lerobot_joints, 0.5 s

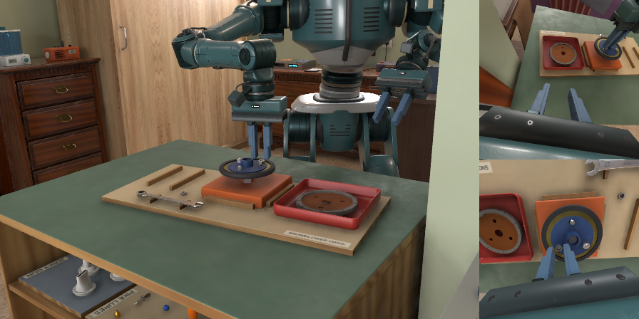R joints 69 39 -73 83 -106 91 57, 525 -222 103, 0 1 -100, -26 -97 -1, 18. L joints 47 43 -63 128 37 -66 -143, 445 57 158, 55 -45 -70, -63 -77 -1, 36. Torso joints 401. Base. Camera 1516 -156 396, -95 -11 -30, -10 99 -4
{"right_j1.pos": 68.9, "right_j2.pos": 38.8, "right_j3.pos": -72.9, "right_j4.pos": 83.1, "right_j5.pos": -106.3, "right_j6.pos": 91.2, "right_j7.pos": 56.7, "right_grip.pos": 17, "left_j1.pos": 47.4, "left_j2.pos": 43.1, "left_j3.pos": -63.2, "left_j4.pos": 127.8, "left_j5.pos": 36.6, "left_j6.pos": -66.4, "left_j7.pos": -143.1, "left_grip.pos": 33, "t1.pos": 400.8, "forward.pos": 0.0, "left.pos": 0.0, "turn_left.pos": 0.0}

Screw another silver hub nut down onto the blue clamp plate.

{"right_j1.pos": 71.4, "right_j2.pos": 39.2, "right_j3.pos": -77.0, "right_j4.pos": 83.0, "right_j5.pos": -103.9, "right_j6.pos": 89.2, "right_j7.pos": -4.3, "right_grip.pos": 17, "left_j1.pos": 47.4, "left_j2.pos": 43.1, "left_j3.pos": -63.2, "left_j4.pos": 127.7, "left_j5.pos": 36.6, "left_j6.pos": -66.4, "left_j7.pos": -143.1, "left_grip.pos": 33, "t1.pos": 400.8, "forward.pos": 0.0, "left.pos": 0.0, "turn_left.pos": 0.0}
